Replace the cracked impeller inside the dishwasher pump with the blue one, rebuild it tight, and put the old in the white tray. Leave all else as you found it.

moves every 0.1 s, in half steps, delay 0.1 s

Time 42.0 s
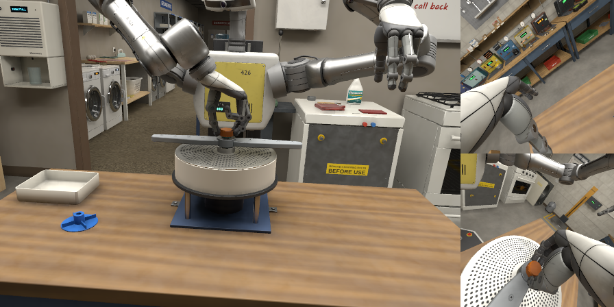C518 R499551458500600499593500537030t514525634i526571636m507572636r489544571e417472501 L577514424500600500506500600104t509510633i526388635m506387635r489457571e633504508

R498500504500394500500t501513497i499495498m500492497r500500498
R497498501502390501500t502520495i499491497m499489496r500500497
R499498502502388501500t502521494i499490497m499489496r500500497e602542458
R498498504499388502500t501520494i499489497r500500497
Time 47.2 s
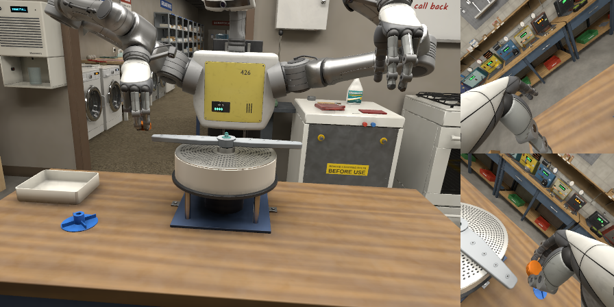C518 R444551452500600500508500400025t515529634i526570635m507570635r489546560e375481531 L577514424500600500506500600104t509510633i526388635m506387635r489456571e633504508

R422580491499520502500t499523493i498489496m500488495
R438586494499518502500t500525492i498488496m500487495
R455590496500514500500t500527491i498487496m500486494e496528485
R474592499t500527491
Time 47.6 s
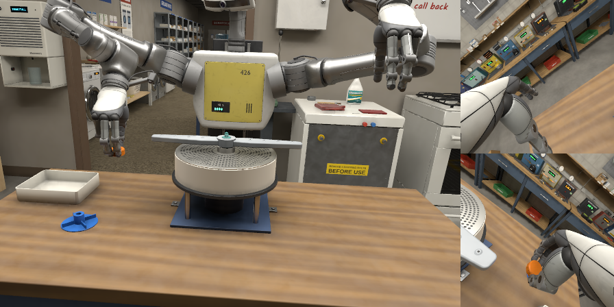C518 R430569450500600500495500400025t515529634i526570635m507570635r489546560e371488531 L577514424500600500506500600104t509510633i526388635m506387635r489456571e633504508

R489592499t500527491
R498590504499500502500t500527491
R500586504t500527491
R501576503t500527491
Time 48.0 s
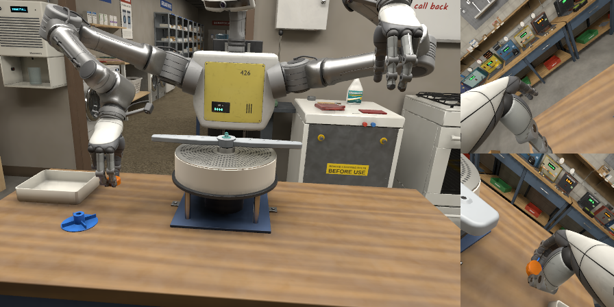C518 R429588450500600500494500400025t515529634i526570635m507570635r489546560e372495525 L577514423500600500506500600104t509510633i526388635m506387635r489456571e633504508

R501566503t500527491
R499552502t500527491e510524474
R501540503t498519494i498491498m499490496r500501500
R501526503t498519495
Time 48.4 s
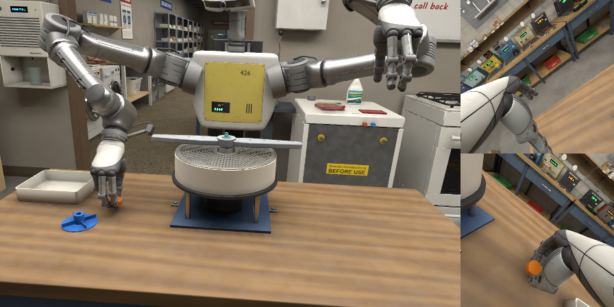C518 R429599450500600500494500400025t515529634i526570635m507570635r489546560e373500521 L577514423500600500506500600104t509510633i526388635m506387635r489456571e633504508

R499516502t498519495
R499506502t498519494
Rt498521494
Rt499524493i498490497m500489496
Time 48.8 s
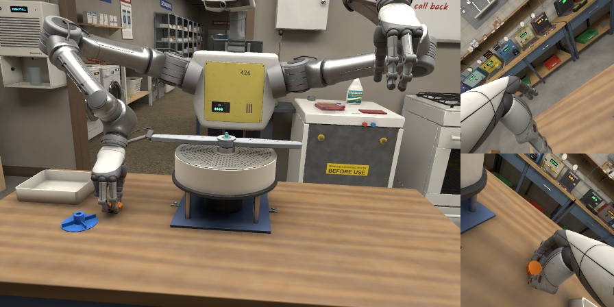C518 R429602450500600500494500400025t515528634i525570635m507569635r489547560e373502519 L577514424500600500506500600104t509510633i526388635m506387635r489456571e633504508

Rt499526491i498488496m500488495
Rt499521494i499491497m500490496
Rt500507498i500497499m500497499
R499500502t500499500i500501500m499500500
Rm500501500
Rt500499500i500501500m500501500
Ri500501500m500501500
Rt500497500i500504500m500503500
Rt499493500i499509500m500509500r500498503
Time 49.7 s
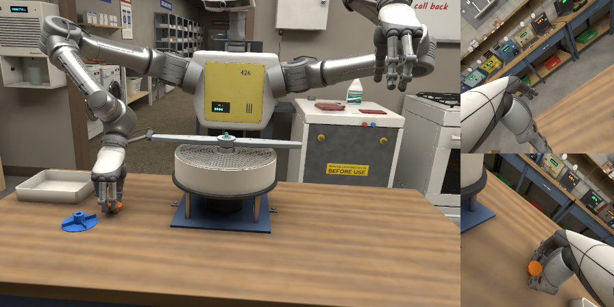C518 R429602450500600500494500400029t515526634i526572635m506571635r489547560e373502519 L577514424500600500506500600104t509510633i526388635m506387635r489456571e633504508

Rt498489500i499514500m500514500r500499505
Rt498485500i499518500m500517500r500499506
Rt497483499i500519499m500519499r500499506
Rt498490500i500518499m500518499r500499505
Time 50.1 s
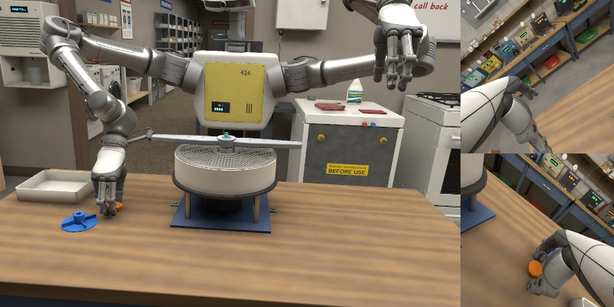C518 R429602450500600500494500400058t512513634i525588635m506587635r489546565e373502519 L577514424500600500506500600104t509510633i526388635m506387635r489457571e633504508

Rt500498500i500509500m501513499r500498504
Ri501498501r500499503
Rt500504500m500503500
Rt501515500i500489501m500491501r500500499
